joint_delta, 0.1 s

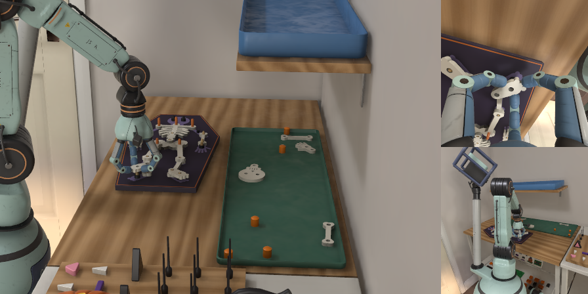R joints -22 -16 135 -7 48 -139, 270 91 38, 0 -1 -100, -97 26 0, 28, tips 0 -23 132, 19 11 132, -19 11 132. Torso joints 28. Base. Camera 559 -1441 745, -5 92 -38, 100 5 1

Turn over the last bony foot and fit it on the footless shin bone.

R499500502499499502485t500501500i498499499m502498499 B500500500
